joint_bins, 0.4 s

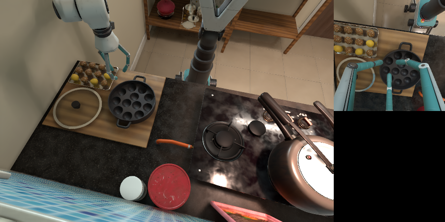R joints 113 82 -96 102 -85 101 138, 444 -429 161, 0 0 -100, 45 89 0, 45, tips 0 -29 199, 25 15 200, -25 14 199. Torso joints 293. Base. Camera 909 -160 759, -46 -4 -89, -13 99 2

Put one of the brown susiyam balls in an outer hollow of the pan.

127 130 128 127 127 127 124 66 128 128 128 128 128 128 128 128 128 128 128 128 128
